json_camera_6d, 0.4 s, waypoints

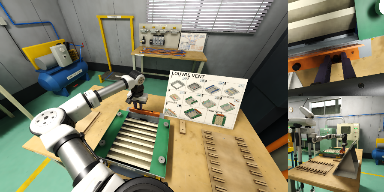R -37 82 659, 0 77 63, -97 -16 20, 23. Base. Head 0 39. Camera 550, 0 -78 -63
{"arm": {"position": [-0.037, 0.082, 0.659], "rotation": [-0.257, 0.613, -0.747, -0.966, -0.163, 0.199], "gripper": 0.023}, "base": [0.000, 0.000, 0.000], "head": [-0.001, 0.681]}

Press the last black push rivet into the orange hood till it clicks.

{"arm": {"position": [-0.037, 0.066, 0.646], "rotation": [-0.257, 0.612, -0.748, -0.966, -0.163, 0.199], "gripper": 0.029}, "base": [0.000, 0.000, 0.000], "head": [-0.001, 0.681]}
